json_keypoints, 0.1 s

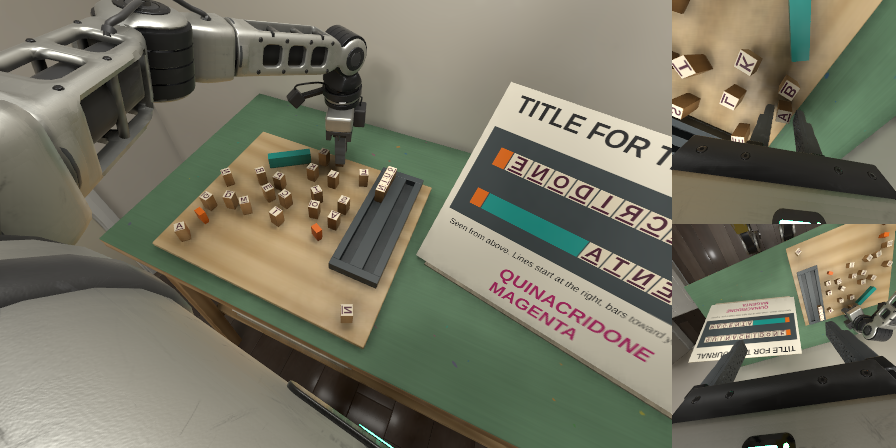R 402 28 463, 0 0 -100, 0 100 0, 110. L 557 304 45, 0 0 -100, 91 42 0, 28. Base. Head 32 53. Camera 103 39 498, 51 31 -80, 52 -85 0
{"right": {"points": [402.3, 27.9, 582.9, 402.3, -37.0, 462.9, 402.3, 93.0, 462.9]}, "left": {"points": [557.7, 304.6, 164.7, 579.3, 314.1, 44.6, 535.6, 294.2, 44.8]}, "base": [0.0, 0.0, 0.000], "head": [0.550, 0.932]}

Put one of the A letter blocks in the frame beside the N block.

{"right": {"points": [402.5, 27.7, 582.9, 402.5, -37.2, 462.9, 402.5, 92.8, 462.9]}, "left": {"points": [557.7, 304.7, 164.7, 571.1, 310.5, 44.6, 543.8, 298.0, 44.7]}, "head": [0.550, 0.930]}
